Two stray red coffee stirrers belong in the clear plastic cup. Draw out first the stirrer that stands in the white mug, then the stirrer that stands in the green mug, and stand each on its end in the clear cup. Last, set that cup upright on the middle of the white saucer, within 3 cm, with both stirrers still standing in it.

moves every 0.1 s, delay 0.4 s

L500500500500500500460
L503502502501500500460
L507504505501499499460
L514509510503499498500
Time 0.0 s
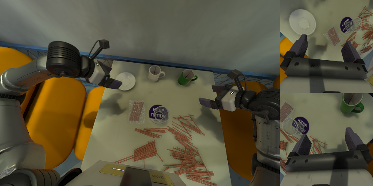C569 R578605290459579546576502565094e631616211 L469591304553583518556481419094e370581279

L522514516505498498460
L530519521506497497460
L535522524507497497460
L537524525508497497466
L537523526509497496500
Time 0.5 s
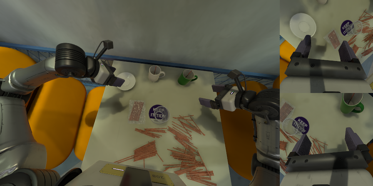C569 R578605290459579546576502565094e631616211 L474594307554581521557483419073e372582281

L537523526509496496500
L537524526508496496500
L537523526508497496500
L535523526508497496500e531519506
L532522525508497496500e530517505
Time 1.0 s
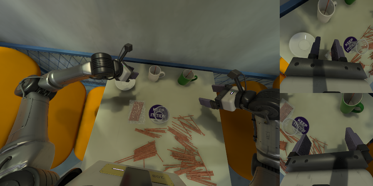C569 R578605290460579546576502565094e631616211 L492606320557574535560491421028e387593290

L529521523507497497500e527517503
L522516518506497498500e522513501
L514510512504498498500
L507506506
hold
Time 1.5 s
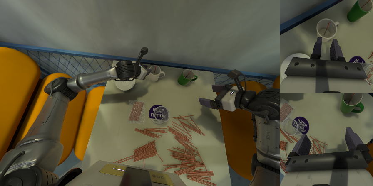C569 R578605290460579546576502565094e631616211 L511619334560564548564498423025e404604294

L500500501
hold
hold
hold
L505500502500500500497
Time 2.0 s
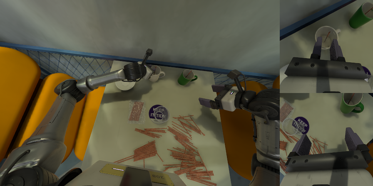C569 R578605290459579546576502565094e631616211 L517623339560561552566500425025e411609294

L511500504
L517502508
L518504512500500500497
L515505512
L511504509500500500497
L505502504
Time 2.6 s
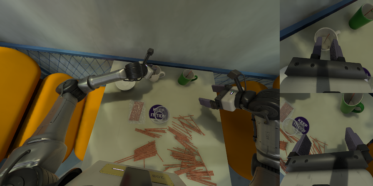C569 R578605290459579546576502565094e631616211 L519623340560561552566500425023e414609295

L501501501500500500497
hold
L500500500500500500497
L500500500
L500500500500500500497
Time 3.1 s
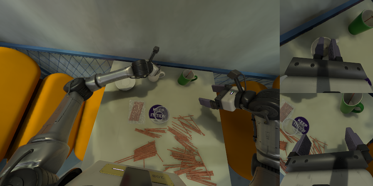C569 R578605290459579546576502565094e631616211 L526625344560561552566500425017e421609297

hold
L500500500500500500497
hold
hold
hold
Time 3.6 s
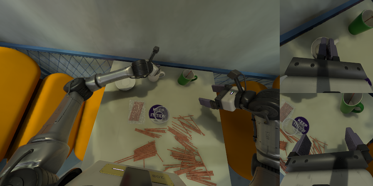C569 R578605290459579546576502565094e631616211 L526625345560561552566500425005e421609297

hold
hold
hold
L500496500
L500489500500500500507
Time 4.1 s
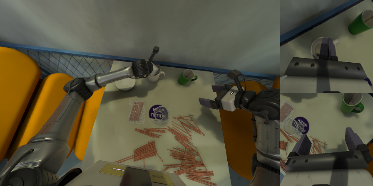C569 R578605290459579546576502565094e631616211 L526625345560561552566500425001e421609297

L500477500
L500464500
L500455500
L500452500e503472512
L502458493500501501500e503473511
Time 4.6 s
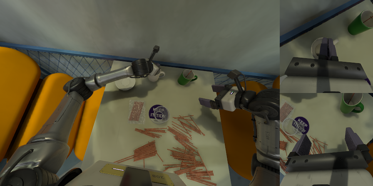C569 R578605290459579546576502565094e631616211 L526623345560561552566500425002e421608297

L503468484500503502500
L506483471500505503500
L509495458500507504500
L511503449500509505500
L511505447500509506500
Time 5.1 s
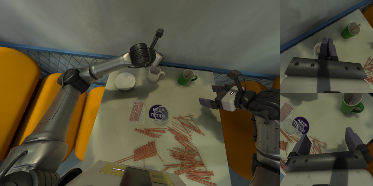C569 R578605290459579546576502565094e631616211 L526601343560561552566500424002e422596303

L511505446500509506500
L511506446500510506500
L511506446500510506500e519497502
L511506446499510506500e523496502
L511505447499509506500
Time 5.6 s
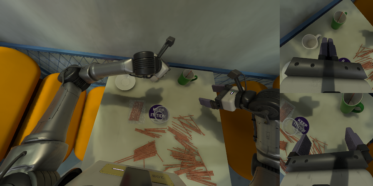C569 R578605290459579546576502565094e631616211 L531597321561566544555505417002e425594304

L511506447500509505500
L510506450500508505500
L509507454500507504500
L507507464500505503500
L505505476500503502500
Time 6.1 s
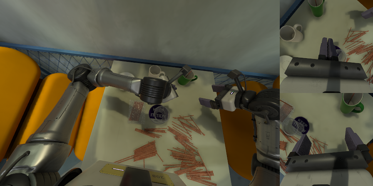C569 R578605290459579546576502565094e631616211 L537600292560573533538510408002e437593305

L502503488500502501500
L501501496
hold
L500500500
hold
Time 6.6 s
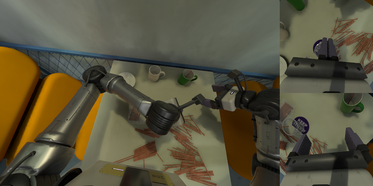C569 R578605290459579546576502565094e631616211 L541603270559576527527513405002e451594303

L500504500
L500510500
L500522500
L500535500
L500541500
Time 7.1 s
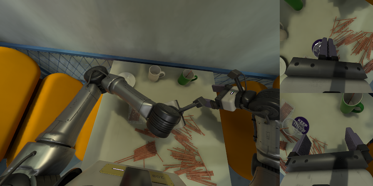C569 R578605290459579546576502565094e631616211 L541604269559576527526513404002e452594303

L499539500
L499531500e492514494
L500519500500500500526
L500509500
hold
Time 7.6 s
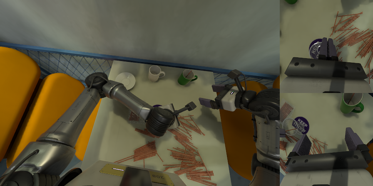C569 R578605290459579546576502565094e631616211 L541620269559576526526513404002e448603300

hold
L500500500
hold
hold
hold
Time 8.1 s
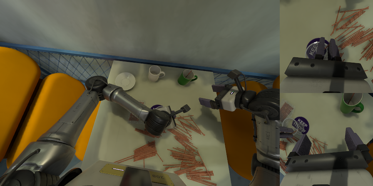C569 R578605290459579546576502565094e631616211 L541627269559576527526513404017e445608298

L502493500
L505484500500500500497
L509473501500500499500
L513466505500499498500
L515471518499498497500
L516481532499498495500
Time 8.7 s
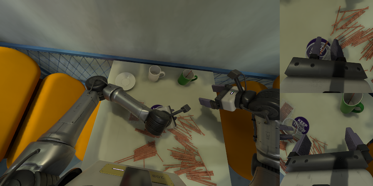C569 R578605290459579546576502565094e631616211 L542626269559576527526513404028e446607299

L516491544500497494500
L516497551500496493500
L516500554500496493500e489499502
L516501555500496493500e492498502
L516500555500497493500
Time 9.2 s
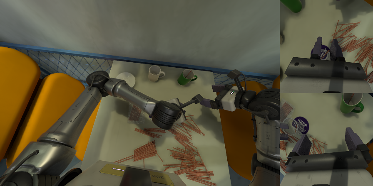C569 R578605290459579546576502565094e631616211 L548612277562574527529511405025e450600301

L516501555500497493500
L517503554500496492500
L520507550500496492500
L523515541500497494500
L524522531500497495500
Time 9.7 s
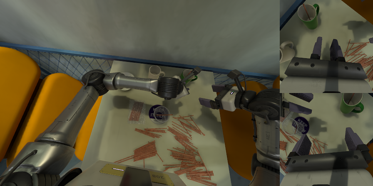C569 R578605290459579546576502565094e631616211 L557612305568566531536506407025e447599302

L520521518500498496500
L513515508
L506508502
hold
L501501500
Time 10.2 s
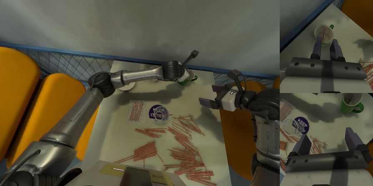C569 R578605290459579546576502565094e631616211 L568617330574558535543501409025e454602300

hold
hold
L505502502500500500497
L510504504
L516505506
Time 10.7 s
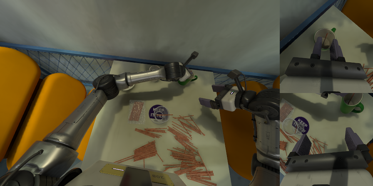C569 R578605290459579546576502565094e631616211 L571621332574557536543500410025e458604298

L519506508500500500497
L517505507
L512504506500500500497
L506502503
L502501501500499500497
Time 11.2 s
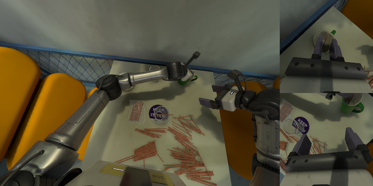C569 R578605290459579546576502565094e631616211 L575623334574557536543500410022e462603297

L500500500
L500500500500500500497
hold
L500500500500500500497
hold
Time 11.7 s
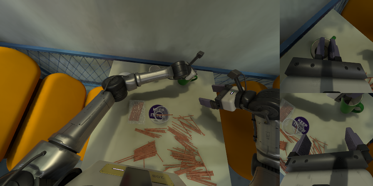C569 R578605290459579546576502565094e631616211 L581625336574557536543500410013e469602295

L500500500500500500497
hold
hold
hold
hold
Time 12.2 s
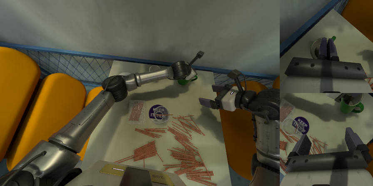C569 R578605290459579546576502565094e631616211 L581625336574557536544500410004e469602295

L500500500500500500507
L500499500
L500494500
L500486500
L500474500e498484507
L500463501
L500456501
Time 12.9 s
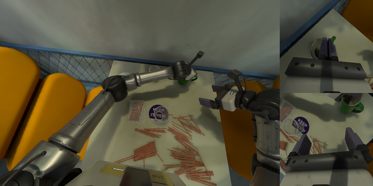C569 R578605290459579546576502565094e631616211 L581624336574557536544500410002e469602295

L499454499
L495461494500501500500
L490471487498501500500
L482484477497502501500
L475496468496503502500
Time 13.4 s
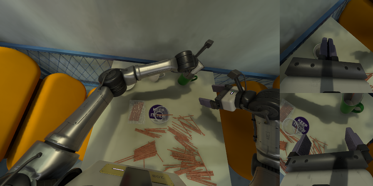C569 R578605290459579546576502565094e631616211 L581607336574557536544500410002e468593299

L470503462495504502500
L468506460494504502500
L467507459494504502500
L467507459494504502500
L467507459494504502500e472508501
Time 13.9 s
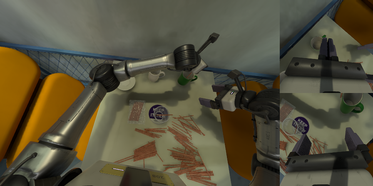C569 R578605290459579546576502565094e631616211 L572596325574559531541497409002e461589302

L467506459494504502500
L468507459494504502500
L469508460494504502500
L471508463495503502500
L474508467495502502500
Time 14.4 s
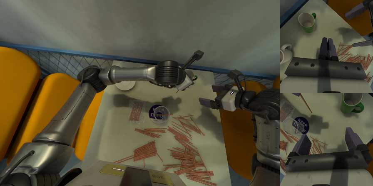C569 R578605290459579546576502565094e631616211 L554599303574564519534488407002e444595304

L481507476497502501500
L488505485498502501500
L495503493
hold
hold
